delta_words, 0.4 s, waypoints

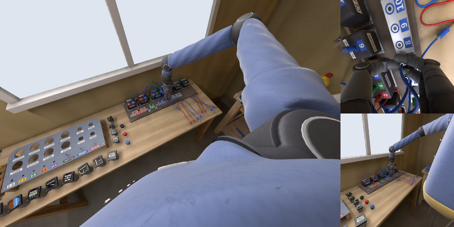R -29 796 714, -2 98 18, 15 18 -97, 0, tips 0 -5 155, 15 1 157, -15 2 158. Base. Head -24 57. Camera 865, 0 84 55, 100 0 0

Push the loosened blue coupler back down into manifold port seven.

R right 1 up 2 near 7 open 19t500484503i500519503m500521503 B500500500 E501500
